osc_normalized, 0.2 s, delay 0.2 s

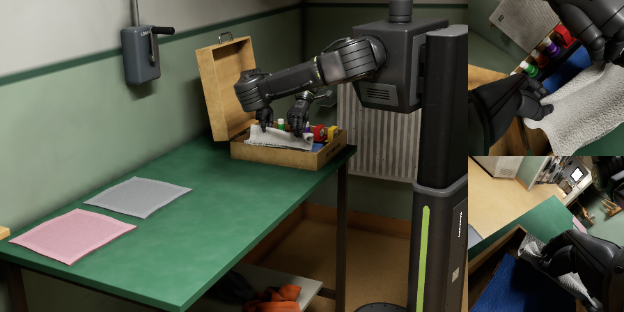R 405 -10 918, -2 8 -100, -21 97 9, 4, tips 13 34 102, 19 51 105, 5 51 105, -9 36 47, -19 35 43. L 540 19 918, -5 21 -98, -21 96 21, 3, tips 13 -35 103, 20 -52 105, 5 -50 104, -9 -36 47, -18 -35 43. Base. Camera -733 1575 1532, 64 -70 -33, -75 -66 -4

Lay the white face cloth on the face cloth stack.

[0.014, -0.066, -0.040, 0.000, 0.000, 0.000, 0.99, 0.000, 0.000, 0.000, 0.000, 0.000, 0.000, 0.000, 0.000, 0.000, 0.000, 0.000, 0.000, 0.000, 0.000, 0.000, 0.011, -0.061, -0.041, 0.017, 0.005, 0.000, 1.00, 0.000, 0.000, 0.000, 0.000, 0.000, 0.000, 0.000, 0.000, 0.000, 0.000, 0.000, 0.000, 0.000, 0.000, 0.000, 0.000, 0.000, 0.000]
